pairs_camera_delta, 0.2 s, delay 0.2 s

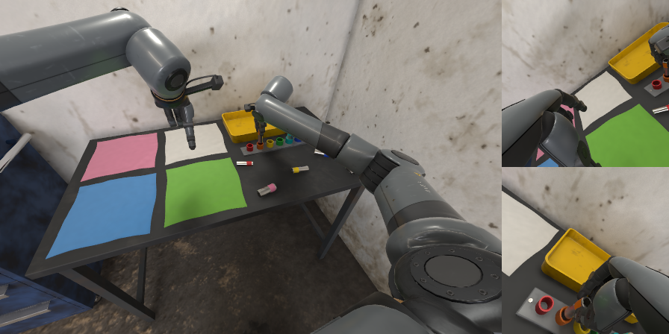R 38 -145 769, 0 72 69, -21 -68 70, 9, tips 17 31 123, 24 58 125, 6 56 125, -13 42 57. L -168 -93 523, 0 74 68, 38 62 -68, 71, tips 17 13 122, 29 -105 124, 6 -44 75, -13 -40 67. Base. Camera 1310, 0 -74 -68

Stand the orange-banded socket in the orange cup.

R: position x=+0 y=+2 z=+3 grip=-9 thumb thumb_x=+2 thumb_y=+21 thumb_z=-7 index index_x=-1 index_y=-12 index_z=-5 middle middle_x=+0 middle_y=-10 middle_z=-5 ring ring_x=+0 ring_y=-1 ring_z=+0 | L: position x=+0 y=+0 z=+0 grip=+1 thumb thumb_x=+0 thumb_y=+0 thumb_z=+0 index index_x=+0 index_y=+0 index_z=+0 middle middle_x=+0 middle_y=+0 middle_z=+0 ring ring_x=+0 ring_y=+1 ring_z=+0 | base forward=+0 left=+0 turn_left=+0.0
